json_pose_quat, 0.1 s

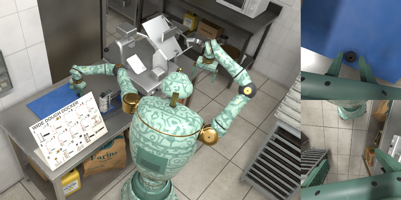R 338 -84 459, 0 0 -100, 0 100 0, 110. L 217 715 33, -1 1 -100, 9 100 0, 37. Base. Camera -979 -215 1498, 67 22 -71, 40 -91 11
{"right": {"position": [0.338, -0.084, 0.459], "rotation": [0.000, 0.000, 1.000, 0.002], "gripper": 0.110}, "left": {"position": [0.217, 0.715, 0.033], "rotation": [0.004, -0.047, -0.999, -0.002], "gripper": 0.037}, "base": [0.000, 0.000, 0.000]}

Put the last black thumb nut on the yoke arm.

{"right": {"position": [0.338, -0.085, 0.459]}, "left": {"position": [0.217, 0.715, 0.024], "rotation": [0.004, -0.047, -0.999, -0.003]}}
